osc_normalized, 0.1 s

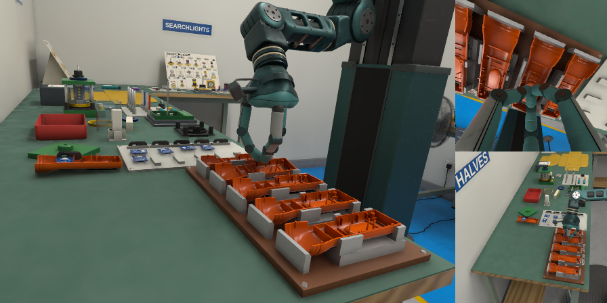R 265 119 62, -1 0 -100, -8 -100 0, 0, tips 0 -7 151, 7 4 151, -7 4 151. Base. Camera 537 634 225, -35 -90 -27, -94 34 8

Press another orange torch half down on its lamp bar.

[-0.002, 0.002, -0.034, 0.000, 0.000, 0.000, 1.00, 0.000, 0.000, 0.000, 0.000, 0.000, 0.000, 0.000, 0.000, 0.000, 0.000, 0.000, 0.000]
